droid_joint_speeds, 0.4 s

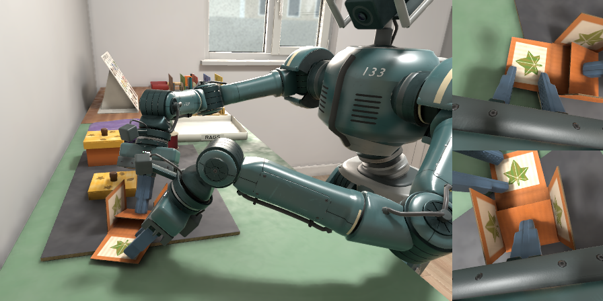R joints 76 19 -71 71 -107 71 -6, 618 -30 835, 31 35 -88, 81 -59 5, 0. L joints 60 21 -51 77 -127 66 3, 650 64 826, 52 -40 -75, -61 -79 0, 35. Torso joints 267. Base. Camera 754 536 1160, -47 -82 -34, -87 49 3

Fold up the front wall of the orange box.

[-0.17, 0.18, 0.10, 0.18, 0.06, -0.26, -0.07, 1.00, 0.00, 0.00, 0.00, 0.00, 0.00, 0.00, 0.00, 0.68, 0.000, 0.000, 0.000, 0.000]
